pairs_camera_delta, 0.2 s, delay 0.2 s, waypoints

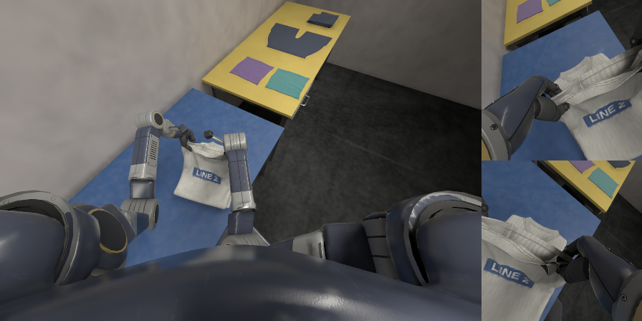R -50 -7 729, -27 61 74, 32 -67 67, 2, tips 13 40 123, 22 56 126, 5 58 125, -12 54 121, -27 53 109. L -238 -56 755, 9 73 68, -31 67 -67, 1, tips 21 -43 123, 23 -61 126, 5 -57 124, -11 -48 120, -28 -54 109. Base. Head 0 62. Camera 861, 0 -47 -88

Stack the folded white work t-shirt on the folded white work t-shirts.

R: position x=+4 y=-3 z=+19 rotation rx=-1.8 ry=-0.6 rz=+0.3 grip=-2 thumb thumb_x=+8 thumb_y=+41 thumb_z=-25 index index_x=-2 index_y=-24 index_z=-12 middle middle_x=+0 middle_y=-13 middle_z=-6 ring ring_x=+0 ring_y=-4 ring_z=-2 little little_x=+0 little_y=+0 little_z=+0 | L: position x=+4 y=-3 z=+19 rotation rx=-1.4 ry=-0.5 rz=+0.3 grip=-1 thumb thumb_x=+0 thumb_y=-36 thumb_z=-23 index index_x=-4 index_y=+28 index_z=-13 middle middle_x=+0 middle_y=+9 middle_z=-5 ring ring_x=-1 ring_y=+0 ring_z=+0 little little_x=+0 little_y=+0 little_z=+0 | base forward=+0 left=+0 turn_left=+0.0 | head pan=+0.0 tilt=-0.1
